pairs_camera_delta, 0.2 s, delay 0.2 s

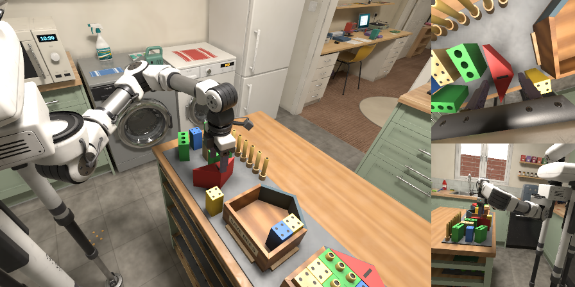R 8 56 697, -3 78 63, 42 58 -69, 63. Base. Camera 606, 4 -77 -63

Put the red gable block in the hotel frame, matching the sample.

position x=+0 y=+6 z=+4 | base forward=+0 left=+0 turn_left=+0.0
